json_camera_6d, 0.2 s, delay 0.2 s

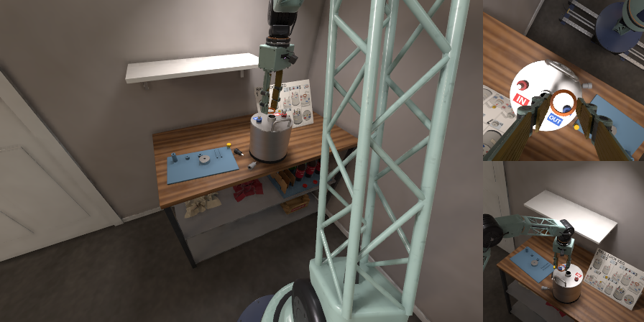R 130 -253 832, -2 76 65, -71 45 -55, 58. Camera 658, 0 -75 -66
{"arm": {"position": [0.130, -0.253, 0.832], "rotation": [0.708, 0.470, -0.527, -0.706, 0.450, -0.547], "gripper": 0.058}}

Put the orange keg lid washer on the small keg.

{"arm": {"position": [0.155, -0.254, 0.887], "rotation": [0.768, 0.425, -0.479, -0.640, 0.501, -0.582], "gripper": 0.048}}
